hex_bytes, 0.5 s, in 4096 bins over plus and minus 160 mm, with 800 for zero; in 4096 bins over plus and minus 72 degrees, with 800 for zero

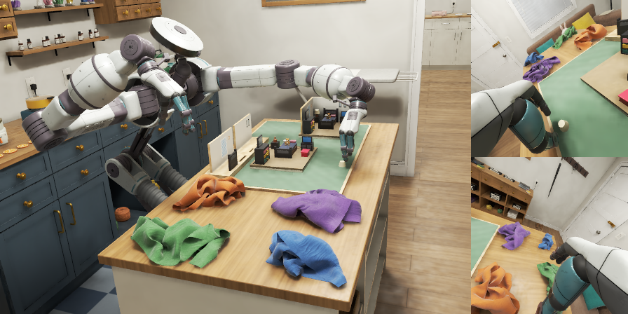R -212 370 1357, 1 100 0, 68 -1 -73, 119, tips 21 -14 152, 30 130 154, 6 130 155. L 380 608 1630, -2 100 -2, 41 2 91, 24, tips 21 -27 153, 22 -89 154, 9 -54 93. Base. Camera 670, -2 34 94, 100 7 0

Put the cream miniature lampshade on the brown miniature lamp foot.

8008008008008008000008008008008008008008008008008E18208F7800800800CC5800800800800800800800800800800800800
